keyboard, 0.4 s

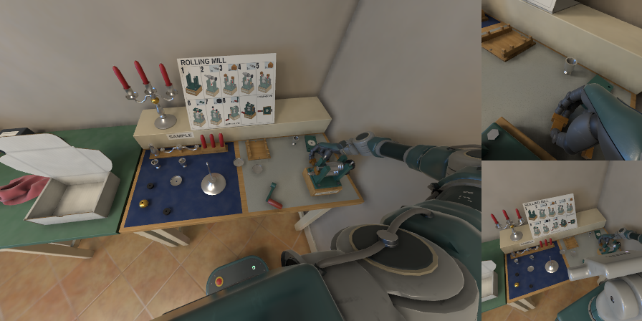R 358 641 450, -32 92 -21, -33 10 94, 22, tips 15 30 123, 23 67 125, 6 67 124, -10 40 64, -21 40 57. Camera 664, 0 82 58, 100 0 0

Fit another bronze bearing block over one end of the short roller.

> a10 r29 s1 q5 x15 index 0 -1 -1 middle 0 -1 0 ring 0 0 -4 little 0 0 -3
